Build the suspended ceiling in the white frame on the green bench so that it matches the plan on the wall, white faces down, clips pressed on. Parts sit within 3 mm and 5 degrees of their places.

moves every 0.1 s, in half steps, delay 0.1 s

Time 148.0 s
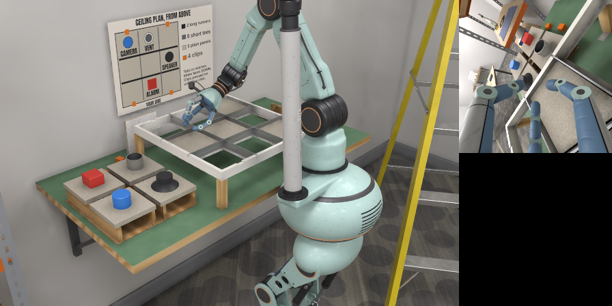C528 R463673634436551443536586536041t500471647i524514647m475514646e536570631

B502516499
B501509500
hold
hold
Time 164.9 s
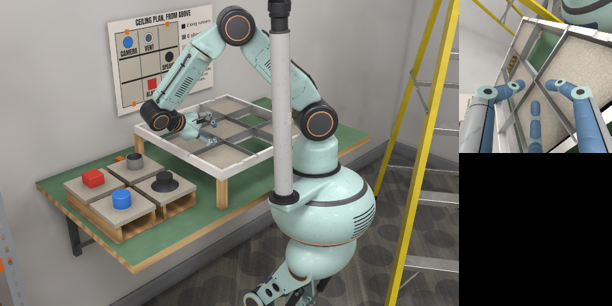C528 R485673613561552559463585463040t500472647i524514647m476514647e505578588

B500512500
B499518500
B499523499
B499528499
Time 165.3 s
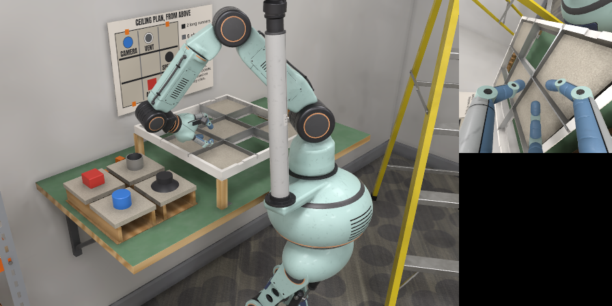C528 R481673609561552559463585463040t500472647i524514647m476514647e502578585

B499532499
B499533499
B499535499
B499535500
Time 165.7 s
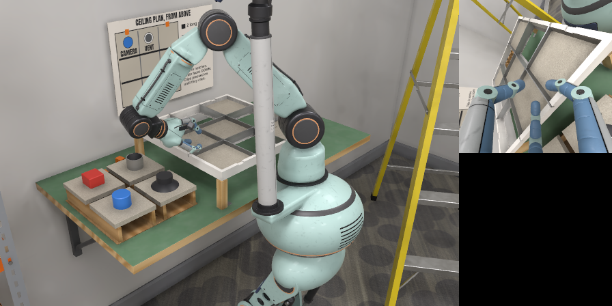C528 R469673598562552559463585463040t500472647i524514647m476514647e490578573

B499534500
B499532499
B499528499
B499524500
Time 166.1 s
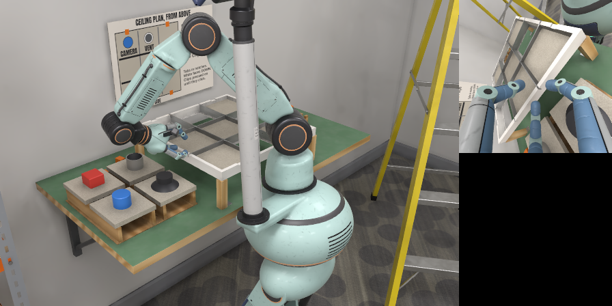C528 R459673588562552559463585463040t500472647i524514647m476514647e480578563

B499520500
B500514499
B500508499
hold
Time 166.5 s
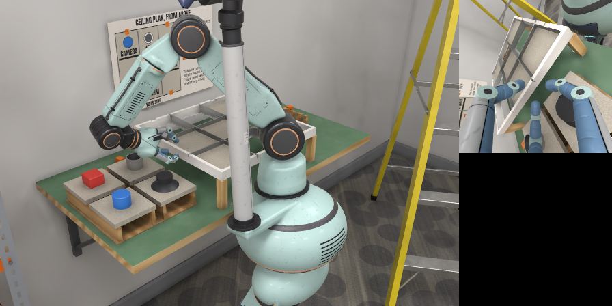C528 R455673583562552559463585463040t500472647i524514647m476514647e475578559

hold
hold
hold
hold
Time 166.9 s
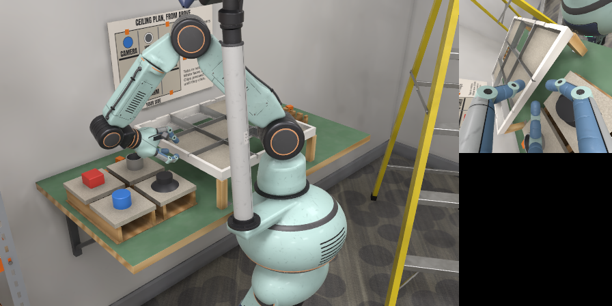C528 R455673584562552559463585463040t500472647i524514647m476514647e475578559

R488502492500506512500t500491500i508505500m492505500
R477504482499512527500t500479500i518511500m482510500
R465506474497518539500i517510500
R458508467496524545500
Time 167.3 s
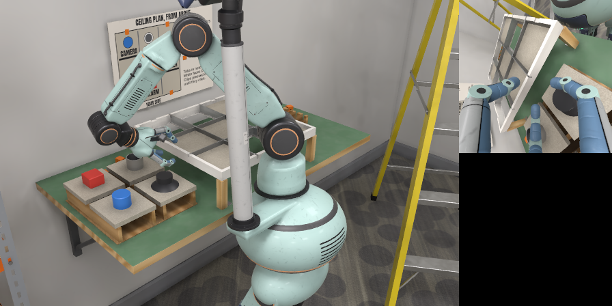C528 R450674580556564553445577466072t500454647i538522647m462522647e478576559

R453508464494528550500
R449510462491532552500
R448510460489536553500
R449510462486538549500
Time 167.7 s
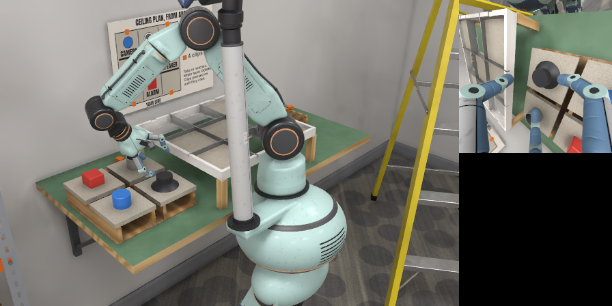C528 R440676572541582539418552477081t500451647i542525647m458524647e481573559

R449512462484540547500
R448512460482542546500
R451514462479542542500
R453518464478542538500
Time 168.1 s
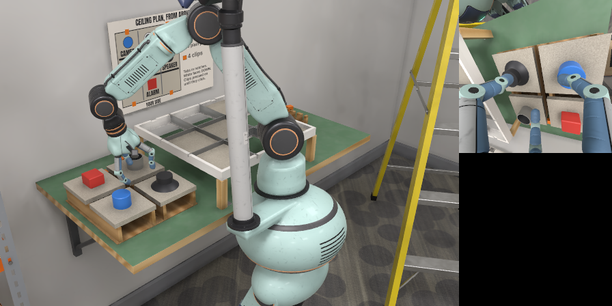C528 R427680562517597516401516505081t500451647i542525647m458524647e487569562

R458522467479540532500
R465528474480532526500
R479532483487520517500
R490534492493510509500
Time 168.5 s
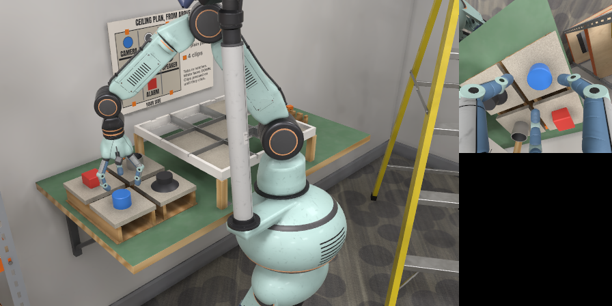C528 R419685555500600501404500527081t500451647i542525647m458524647e487569563

R497522496
R500508500
hold
hold
